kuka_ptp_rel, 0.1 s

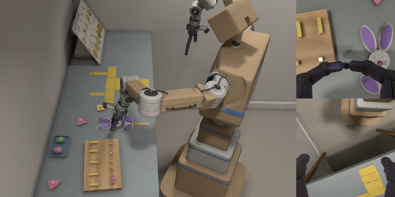R joints 142 29 -105 126 -71 41 99, 288 -192 266, 0 0 -100, 0 100 0, 126, tips 0 -74 146, 0 74 147. L joints 107 52 -116 100 -69 -12 -108, 465 410 81, 31 14 -94, 42 -91 0, 8, tips 0 13 130, 0 -11 131. Torso joints 469. Base. Camera -147 1374 1327, 29 -67 -68, -90 -43 4

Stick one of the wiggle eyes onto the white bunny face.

L: PTP_REL {A1 -1.28, A2 -3.97, A3 0.64, A4 -2.25, A5 -0.04, A6 0.10, A7 1.94}
L: GRIP(0.0)
